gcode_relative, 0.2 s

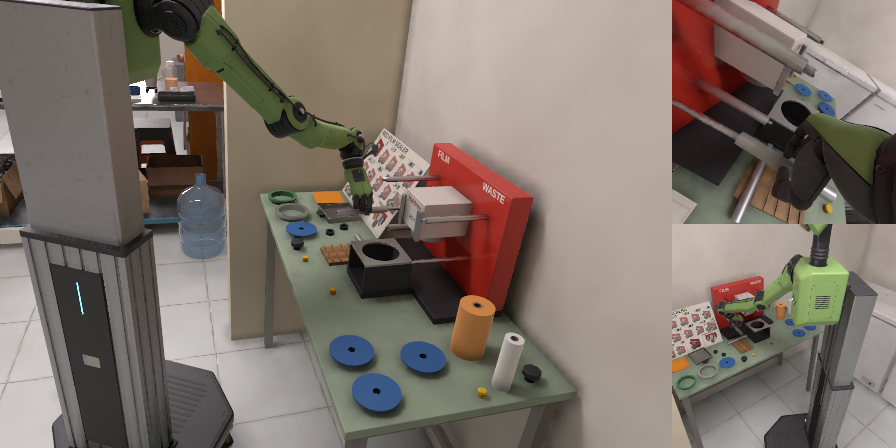R 406 -546 142, 13 -5 -99, -87 -49 -9, 7, tips 18 32 107, 18 61 108, 6 45 63, -10 43 55. Base. Camera -954 -747 775, 88 18 -44, 24 -97 8

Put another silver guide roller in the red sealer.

G91 G1 X2.5 Y-4.2 Z0.3 A-1.0 B-1.3 C0.1 S0.0
